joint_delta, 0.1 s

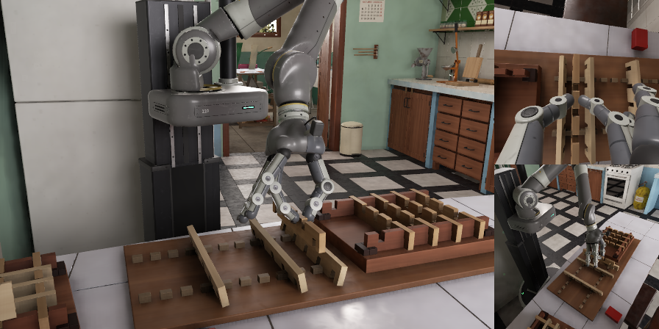R joints -61 56 -65 133 96 36 13, 556 -30 111, 40 -19 -89, -26 -96 9, 6, tips 0 -17 175, 30 105 172, 0 13 177, -30 102 174. Torso joints 861. Base. Camera 1189 -522 415, -83 50 -26, 51 86 0

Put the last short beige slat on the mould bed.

R432482475478355466685494t500523489i500495503m500466480r500506496 T499 B500500500
